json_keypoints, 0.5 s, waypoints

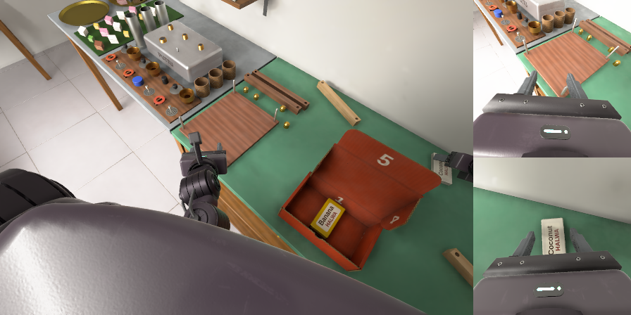R 685 -505 51, 64 -4 -76, -7 -100 0, 72. L 406 226 134, 76 35 -55, 42 -91 0, 60. Base. Camera 117 22 660, 47 18 -86, 36 -93 0
{"right": {"points": [607.5, -499.7, 142.9, 687.7, -459.2, 51.1, 681.8, -550.7, 51.3]}, "left": {"points": [314.3, 183.9, 199.2, 422.4, 189.9, 133.7, 388.7, 262.6, 133.8]}, "base": [0.0, 0.0, 0.000]}

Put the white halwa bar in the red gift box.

{"right": {"points": [606.9, -500.5, 109.4, 686.8, -462.1, 17.5, 681.1, -549.3, 17.6]}, "left": {"points": [315.2, 184.0, 200.4, 422.9, 189.4, 134.3, 389.4, 262.2, 134.2]}, "base": [0.1, 0.1, 0.000]}
